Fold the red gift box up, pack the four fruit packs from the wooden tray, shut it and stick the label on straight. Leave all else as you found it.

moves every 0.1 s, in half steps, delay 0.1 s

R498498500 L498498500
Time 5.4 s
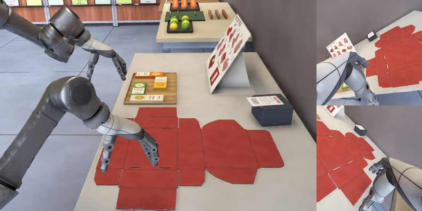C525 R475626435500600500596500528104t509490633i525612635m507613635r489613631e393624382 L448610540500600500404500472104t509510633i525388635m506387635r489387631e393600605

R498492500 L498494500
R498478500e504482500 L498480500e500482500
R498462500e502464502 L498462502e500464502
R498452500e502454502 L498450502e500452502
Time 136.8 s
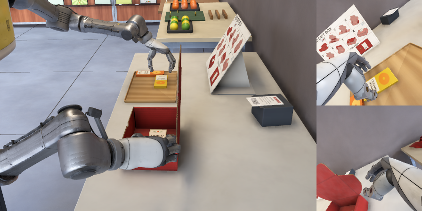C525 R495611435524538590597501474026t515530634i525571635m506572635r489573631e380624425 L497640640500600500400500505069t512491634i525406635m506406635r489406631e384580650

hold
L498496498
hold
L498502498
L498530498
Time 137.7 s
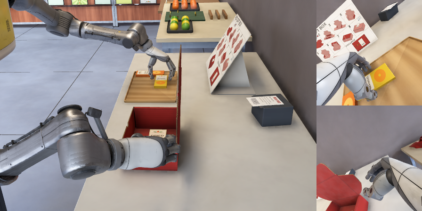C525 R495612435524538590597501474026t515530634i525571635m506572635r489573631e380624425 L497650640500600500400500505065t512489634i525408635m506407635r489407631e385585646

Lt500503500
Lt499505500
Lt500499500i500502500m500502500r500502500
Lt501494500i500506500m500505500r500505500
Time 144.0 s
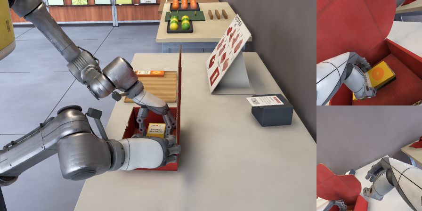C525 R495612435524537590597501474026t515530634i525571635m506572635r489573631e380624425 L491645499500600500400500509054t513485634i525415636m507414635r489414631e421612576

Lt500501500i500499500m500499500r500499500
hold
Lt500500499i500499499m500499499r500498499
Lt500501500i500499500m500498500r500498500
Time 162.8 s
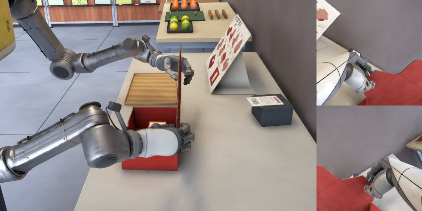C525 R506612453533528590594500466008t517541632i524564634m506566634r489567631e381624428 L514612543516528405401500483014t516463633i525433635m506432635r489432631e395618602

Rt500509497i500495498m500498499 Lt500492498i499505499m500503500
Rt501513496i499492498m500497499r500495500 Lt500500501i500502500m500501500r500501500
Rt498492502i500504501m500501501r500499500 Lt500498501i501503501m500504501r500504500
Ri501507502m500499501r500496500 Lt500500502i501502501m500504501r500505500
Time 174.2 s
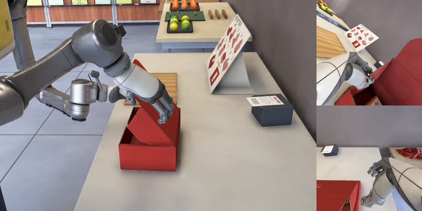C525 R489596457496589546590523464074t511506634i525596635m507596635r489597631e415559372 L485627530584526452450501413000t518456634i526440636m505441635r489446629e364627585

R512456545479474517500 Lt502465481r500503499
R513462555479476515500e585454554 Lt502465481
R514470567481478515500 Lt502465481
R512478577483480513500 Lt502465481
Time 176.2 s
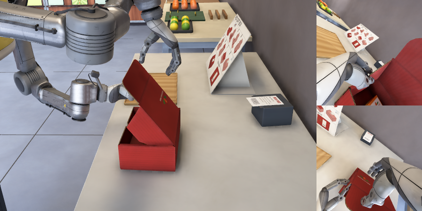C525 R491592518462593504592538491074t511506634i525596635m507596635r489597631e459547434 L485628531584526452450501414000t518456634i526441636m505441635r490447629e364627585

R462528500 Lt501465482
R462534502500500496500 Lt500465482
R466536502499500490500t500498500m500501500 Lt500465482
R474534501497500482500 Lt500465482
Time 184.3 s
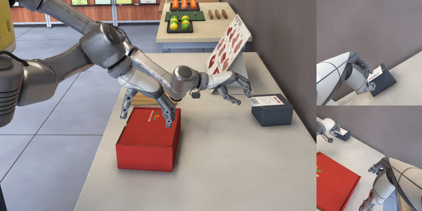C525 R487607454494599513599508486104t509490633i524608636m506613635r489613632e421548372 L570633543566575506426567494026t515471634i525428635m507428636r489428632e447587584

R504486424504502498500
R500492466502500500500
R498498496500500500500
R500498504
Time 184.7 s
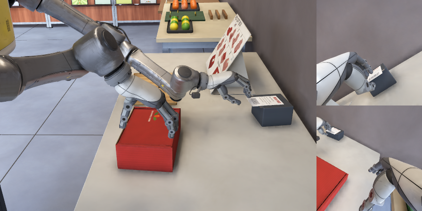C525 R488605444495599515599507486104t509490633i524608636m506613635r489613632e414543367 L570633543566574506426567494026t515471634i525428635m507428636r489428632e447587584

hold
hold
hold
L496496502
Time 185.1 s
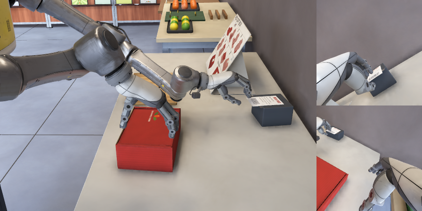C525 R488605444495599515599507486104t509490633i524608636m506613635r489613632e414543367 L570633543566575506426567494026t515471634i525428635m507428636r489428632e447587584

L496496502
L496496502
hold
hold
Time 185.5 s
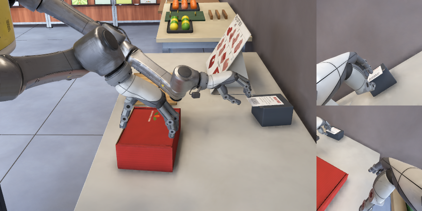C525 R488605444495599515599507486104t509490633i524608636m506613635r489613632e414543367 L570633543566575506426567494026t515471634i525428635m507428636r489428632e447587585

L510502501
L522506503
L530510502
L530510502
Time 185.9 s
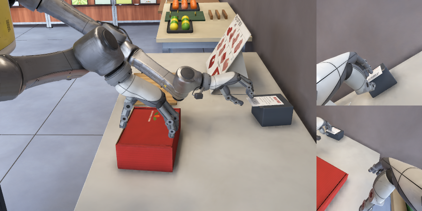C525 R488605444495599515599507486104t509490633i524608636m506613635r489613632e414543367 L574635544567574506426567494026t515471634i525428635m507428636r489428632e449586579

L528510503
L526506505
L514500503
L502494502500500500500
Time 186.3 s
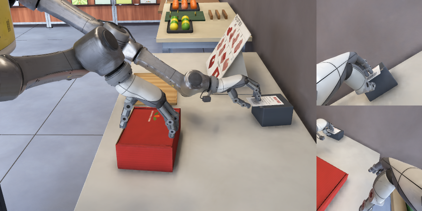C525 R488606444495599515599507486104t509490633i524608636m506613635r489613632e414543367 L580637544567574506426567494026t515471634i525428635m507428636r489428632e452582566

hold
Lt500498500i500502500m500502500r500502500
Lt501495500i500505500m500506500r500506500
L494494502t501495500i500505500
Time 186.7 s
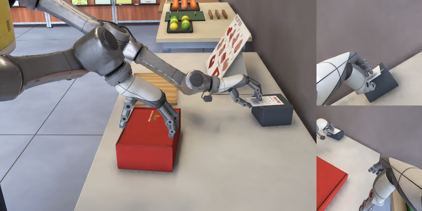C525 R488605444495599515599507486104t509490633i524608636m506613635r489613632e414543367 L580637544567574505426567494022t515469634i525430636m507430636r489430632e452582565

Lt501495500i500505500m500506500r500506500
Lt501496500i500505500m500506500r500506500
Lt501496500i500505500m500501500r500506500
Lt501496500i500506500r500506500
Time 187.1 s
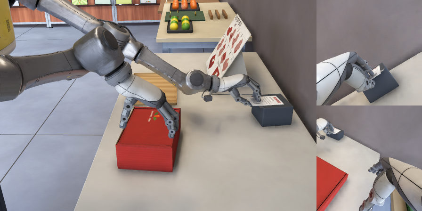C525 R488605444495599515599507486104t509490633i524608636m506613635r489613632e414543367 L580637544567574506426567494012t516464635i525437636m507435636r489439632e452581565

Lt501495500i500504500r500506500
Lt501497500i500501499r500505500
Lt501493498i499505498m500503499r500502499
Lt501491497i499506498m500504499r500503498
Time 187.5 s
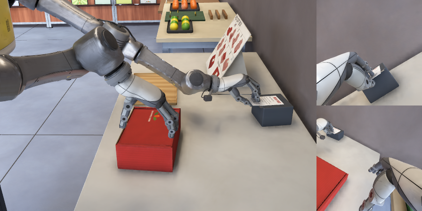C525 R488605444495599515599507486104t509490633i524608636m506613635r489613632e414543367 L580637544567574506426567494009t516463635i525438636m507436635r489441632e452581565

L494498500t501491497i499506498m500504499r500504498
L494496500t500493498i499506498r500503499
Lt500495499i499506498
Lt500496499
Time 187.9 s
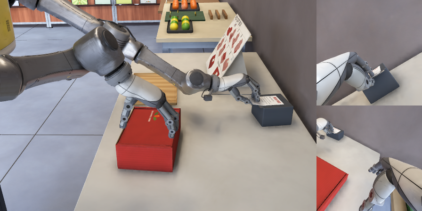C525 R488605444495599515599507486104t509490633i524608636m506613635r489613632e414543367 L580636544567574506426567494005t517460634i525439635m507437635r489442632e452581566

L492496500t500495499i499506498m500503499r500503499
Lt500494498i499507498
L492496500t500493498i499508498
Lt500492497i499508497m499503498r500503499
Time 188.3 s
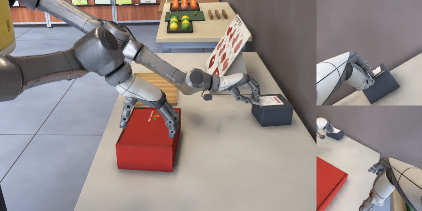C525 R488605444495599515599507486104t509490633i524608636m506613635r489613632e414543367 L580636544567574506426567494002t517457633i525440636m507439635r489442632e452582568

L492496500t499492498i498509497r500504498
L494496500t499492497i498510496m500503498
L496488500t499492497m500503499
L500478502500500500500t499492497m500502500
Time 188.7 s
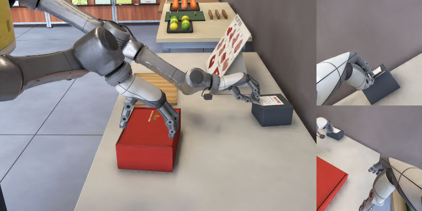C525 R488605444495599515599507486104t509490633i524608636m506613635r489613632e414543367 L581635544567574505426567494000t518456633i525442635m506441633r489443631e453581568

L502464502500500498500t498492498
L502450502500500494500t498492498r499500500
L498436500499500490500t498493498
L492428500501500488500t498493497m500502499
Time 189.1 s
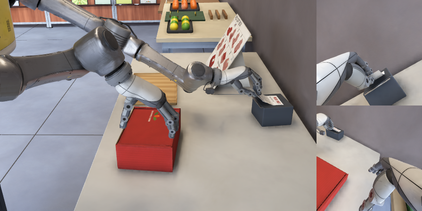C525 R488605444495599515599507486104t509490633i524608636m506613635r489613632e414543367 L582626544569572506428570494000t518455633i524444634m506441634r488445630e453580574

L482422497501502486500t498493497m500503499
L470422494501502486500t497493497
L451438481499502488500t497492498e485506557
L432456467499504490500t497492497
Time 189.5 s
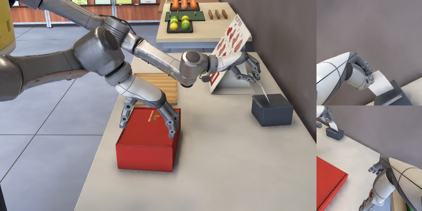C525 R488605444495599515599507486104t509490633i524608636m506613635r489613632e414543367 L577611542575566505434575495000t518456633i524444634m506441634r488444630e451581587

L416478454500506492500t497492497
L405490447500508494500t497492497i499507498
L399496443500508496500t496492497e467530524
L397498443500508496500t496492497e471528518
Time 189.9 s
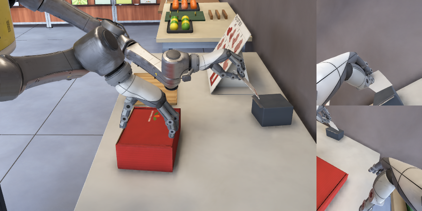C525 R488605444495599515599507486104t509490633i524608636m506613635r489613632e414543367 L556608530578563501437578499000t518456633i525444635m506441634r488444630e444587595

L397498443500508496500t496492497m500503499e473530511
L397500443500508496500t496491497e472532505
L399498441500508496500t496491497e474530499
L399498441500508498500t496491497e474530493
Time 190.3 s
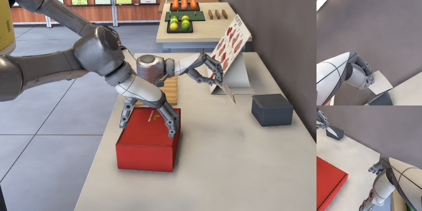C525 R488605444495599515599507486104t509490633i524608636m506613635r489613632e414543367 L538607520579561497439579501000t518456633i525445635m506442634r488444630e438593598

L399500441500508498500t496491497e473532489
L399498441500506496500t495491497e475532485
L397498441500506496500t495491497e475532481
L397498443500508498500t495491497e475532477
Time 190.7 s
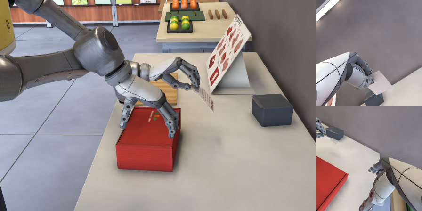C525 R488606444495599515599507486104t509490633i524608636m506613635r489613632e414543367 L518607508580559494441581504000t518456633i525445635m506442635r488444630e432599595

L397498443500508498500t495491497e473532475
L399500445500508496500t495491497e472532471
L401504453500506492500t495491496m500503498e471532475
L406512465499506490500t495491496e467530482
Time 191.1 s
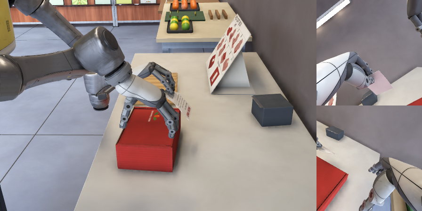C525 R488605444495599515599507486104t509490633i524608636m506613635r489613632e414543367 L498607497582557490444582507000t518456633i525444635m506442634r488444630e426606591

L411520481497504488500t495491497e464528492
L420526494497502488500t495491497m500503499e462524500
L446518499499502490500t495490497
Lt495490496
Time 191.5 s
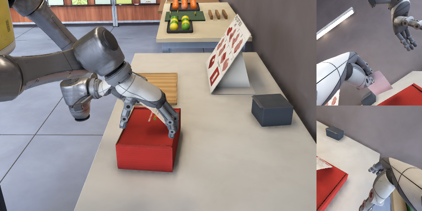C525 R488605444495599515599507486104t509490633i524608636m506613635r489613632e414543367 L483611495585550488450586508000t518456633i525445635m507442634r488444630e419611590

L496502500t495490497
Lt495491497
Lt495491497
Lt495490496i499507497
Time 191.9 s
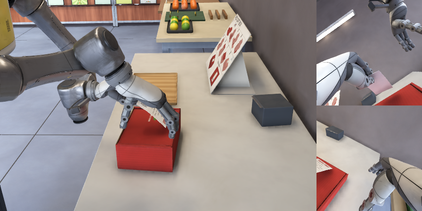C525 R488606444495599515599507486104t509490633i524608636m506613635r489613632e414543367 L483611495586550487451587508000t518456634i525444635m507442634r488444630e419611590

L498500502t495490496
L498502504t495490496
Lt495490497
Lt495490497i498506498
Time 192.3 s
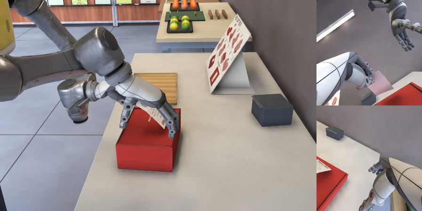C525 R488606444495599515599507486104t509490633i525608636m506613635r489613632e414543367 L482612495586550487451587508000t517456634i525445635m507442635r488444630e419611591

Lt495490497
Lt495490496m499504498
L496508502494496500500t495490496i498508497
L492524504486492499500t495490496
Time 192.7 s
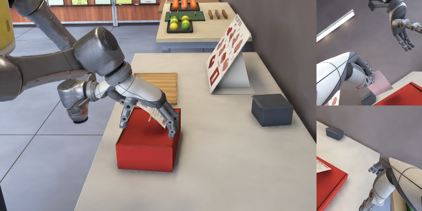C525 R488605444495599515599507486104t509490633i525608636m506613635r489613632e414543367 L482613495586550488450587505000t518456634i525445635m506442634r488444630e418611590

L488538505484490499500t495490496
L486542505486492499500t495490496
L484540505492496504500t495489496m500504499
L484538505499498510500t495489496e488508499
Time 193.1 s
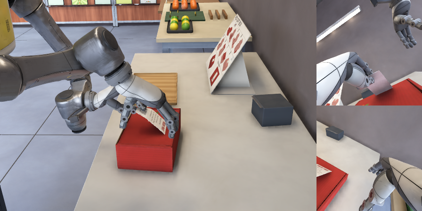C525 R488605444495599515599507486104t509490633i525608636m506613635r489613632e414543367 L480620495586549487450587496000t517456634i524445635m506442634r488444630e412615587

L486534505501500514500t495489496
L488532503503500518500t495489496
L490524503503500516500t495489496
Lt495489496
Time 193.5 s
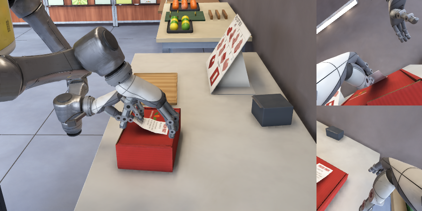C525 R488605444495599515599507486104t509490633i525608636m506613635r489613632e414543367 L478628496580559488441580497000t517456634i524445635m506443635r488444630e410617588

L496502502t495489496
Lt495489496
Lt495489496
L500498502500500508500t498494498i500504498m500502499
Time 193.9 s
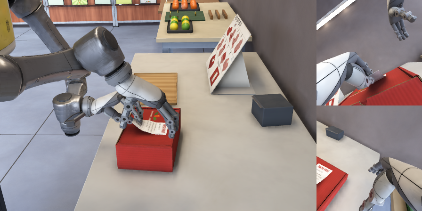C525 R488606444495599515599507486104t509490633i525608636m506613635r489613632e414543367 L477628496580559489440580497000t517456634i524445635m506443635r488444630e410617588

L504498504503502522500t500499500i500501500m500501500
L506498504506502532500t500501500i500499500m500499500r500499500
L506498504506502536500e510496497
L506498502506502536500
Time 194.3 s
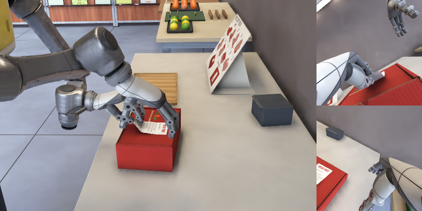C525 R488605444495599515599507486104t509490633i525608636m506613635r489613632e414543367 L478629496567574490426567500000t517457634i525444635m506442635r488444630e410617587

L508498502506502536500
L508498502506500536500t499503500i500497500m500497500r500497500
L508496500506500536500t499508500i500492500m500493500r500491500
L508498500506500536500t499506500i500495500m500497500r500495500e527490475
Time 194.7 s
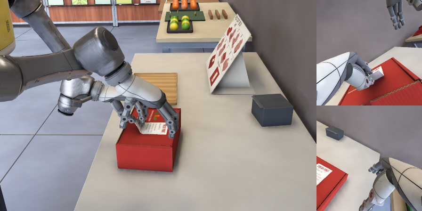C525 R488605444495599515599507486104t509490633i525608636m506613635r489613632e414543367 L479630496545589493411546503003t517459633i525441635m506439635r488440630e413616584

L510500499506500536500t498510500i500493500m500495500r500494501
L510500499506498536500t499507500i500497500m500498500
L508500500506498536500t498510500i500494500m500494500r500494501
L506502500506500536500t499507501
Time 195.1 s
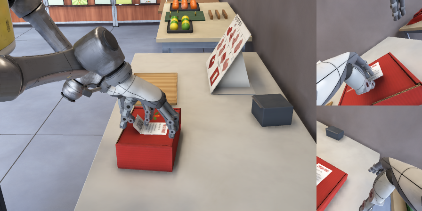C525 R488606444495599515599507486104t509490633i525609636m506613635r489613632e414543367 L481631496518598497402518504022t515471633i525433635m506433635r488433631e418614578

L506502500506500536500t498509501i500493500m500493500r500493500
L506502500506500536500e539478476
L506504500506500536500t499508500i500494500m500494500r501493500e551468485
L504502502505500528500t499504500r501496500e546470494
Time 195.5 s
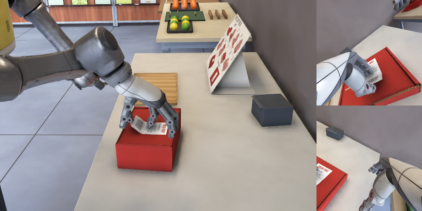C525 R488606444495599515599507486104t509490633i525609636m506613635r489613632e414543367 L481632495493600501400493504033t514477634i524429634m506427634r489425631e425610573

L498502502t499508500i500491501m500494501r500494500
L492504502t499507500r500497500
L490504505i501486502m500490501r500494500
L492506504t500499500i501487502m500493501r500497500
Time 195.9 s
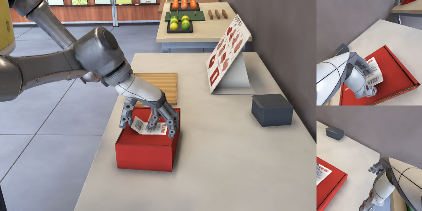C525 R487605444495599515599507486104t509490633i525609636m506613635r489613632e414543367 L480631495490599502401490504044t513483634i524425635m506421635r489420631e428608573

L494506504t500501500i501484501m500490501r500495500
L494506502t500501500i501485501
L494506502t499504500i501481500m501489501r500494500
L494506502t500501500i500485500m501494501r500498500
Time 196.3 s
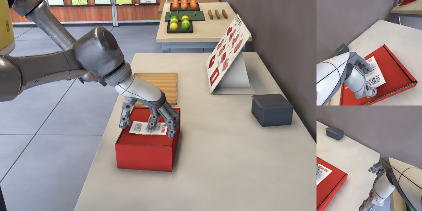C525 R488605444495599515599507486104t509490633i525609636m506613635r489613632e414543367 L479631495490600502401490504053t513484634i525417635m506414635r489415631e427609573

L494508504t499504500i500483500m501492501r500496500
L494508504m500494500
L492508504t499506500i500485499m500491500r500494500
L494508504t500503500i500488499m500494500r500497500
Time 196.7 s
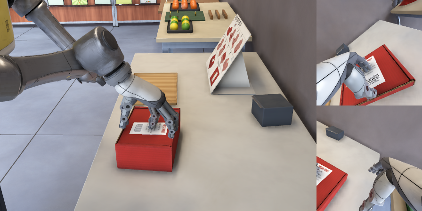C525 R488605444495599515599507486104t509490633i525609636m506613635r489613632e414543367 L477631495491600502401491505067t512490634i525406635m507406635r489409632e426609573

L496508504t499505500i500485499m500492500r500494500
L496508502m500493500
Lt500502499
Li501494499
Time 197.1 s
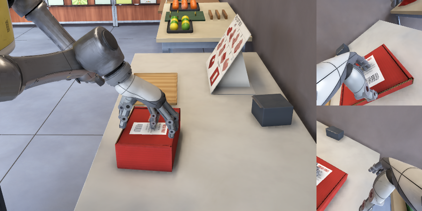C525 R488605444495599515599507486104t509490633i525609636m506613635r489613632e414543367 L477631495491600502401491505076t511493634i524400635m507401635r489405632e426610573

L500508504i501496500m500498501
Li501497500m500499501
L498500502496504506500t500500501i501499500m500500501
L496490496488512509500i501500500m499501501
L484482495484514509500i500503500
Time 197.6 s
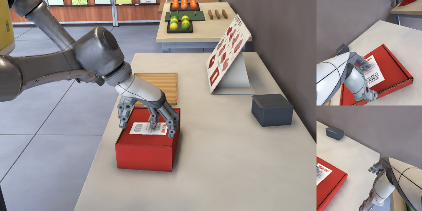C525 R488606444495599515599507486104t509490633i525609636m506613635r489613632e414543367 L477631495489599500401489507077t511493634i525398635m506401635r489405631e426610574

L466480500488512507500i499506500m500503500
L450490507492506504500i499506501
L444508509m500502500e473514517
L454518508i500502500
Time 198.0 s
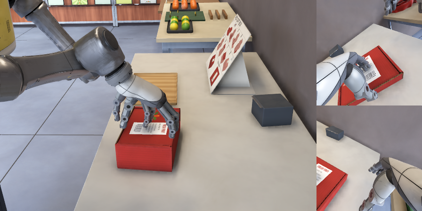C525 R488605444495599515599507486104t509490633i525609636m506613635r489613632e414543367 L468629495485599493402486515072t511493634i525405636m506404636r489405631e421612577

L476518505m500501500
L492512502
L498510502
L504500500
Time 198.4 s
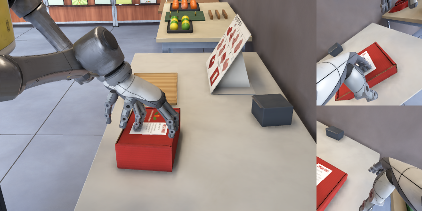C525 R488605444495599515599507486104t509490633i525609636m506613635r489613632e414543367 L465631495486599493402487514071t511493634i525406635m506405635r489405631e419613579

L518484499
L542474496
L564476493
L576494490
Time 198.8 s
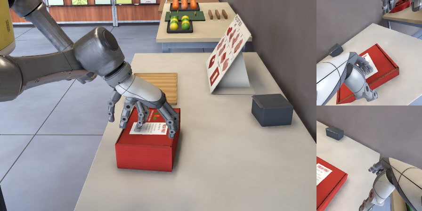C525 R488606444495599515599507486104t509490633i525609636m506613635r489613632e414543367 L471628495485599493402486515071t511493634i525406635m506405636r489405631e424610576

L578514490
L560522493500500498500
L530518496
L506510502
